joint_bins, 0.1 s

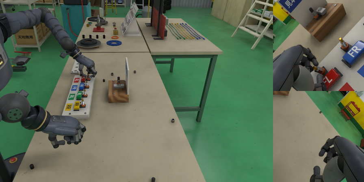R joints 95 107 -99 126 82 -47 6, 399 -419 124, 6 1 -100, 96 26 6, 15, tips 17 26 106, 17 68 108, 7 44 74, -10 40 66, -21 39 59. L joints 92 61 -115 125 40 -46 63, 479 186 38, 4 -2 -100, -92 40 -5, 11, tips 17 -28 106, 17 -66 108, 6 -43 74, -10 -40 66, -22 -39 60. Torso joints 655. Base. Camera 475 -926 621, 22 82 -52, 97 -24 3

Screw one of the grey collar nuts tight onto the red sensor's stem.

128 128 128 128 128 128 128 38 128 128 128 128 128 128 128 128 128 128 128 128 128 128 128 120 117 136 130 125 91 165 31 128 128 128 128 128 128 128 128 128 128 128 128 128 128 128 128 128 128 128
